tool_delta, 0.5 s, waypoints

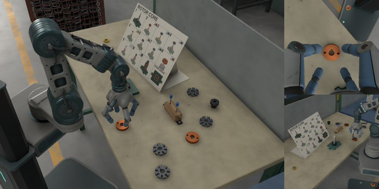R -90 959 917, 0 100 0, -44 0 90, 72, tips 0 -45 157, 46 0 158, 0 46 158, -46 0 158. Base. Camera 1024, 0 67 74, 100 0 0

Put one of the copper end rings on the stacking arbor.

R499500549500500499499t500500500i500500500m500500500r500500500
